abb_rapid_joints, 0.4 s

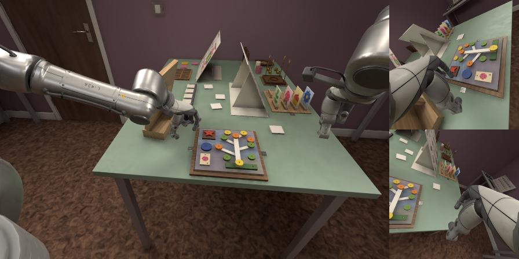R joints 126 57 -109 105 -93 64 -96, 604 -117 243, 0 0 -100, 98 -18 0, 24, tips 15 23 122, 17 79 124, 6 47 80, -11 43 71. L joints 93 83 -105 127 60 -36 53, 605 265 111, 0 0 -100, -88 47 0, 39, tips 13 -13 128, 16 -89 129, 7 -47 80, -10 -44 72. Torso joints 614. Base. Head 23 37. Camera 135 35 527, 73 31 -61, 39 -92 0
T_ROB_R: MoveAbsJ [125.5,56.9,-109.5,104.9,-93.3,63.9,-96.4], vmax, fine, tool0;
T_ROB_R: g_MoveTo 24.3;
T_ROB_R: Set_thumb [15.1,22.7,122.2];
T_ROB_R: Set_index [17.0,79.0,123.6];
T_ROB_R: Set_middle [6.3,47.3,79.8];
T_ROB_R: Set_ring [-10.7,43.5,70.9];
T_ROB_L: MoveAbsJ [93.1,83.0,-104.8,127.3,60.3,-36.3,52.6], vmax, fine, tool0;
T_ROB_L: g_MoveTo 38.6;
T_ROB_L: Set_thumb [13.0,-13.0,127.6];
T_ROB_L: Set_index [16.2,-88.7,129.2];
T_ROB_L: Set_middle [7.2,-46.9,79.6];
T_ROB_L: Set_ring [-10.5,-43.6,71.5];
Set_torso [614.3];
Set_base [0.0,0.0,0.0];
Set_head [22.7,37.2];

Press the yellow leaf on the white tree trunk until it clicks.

Stop;
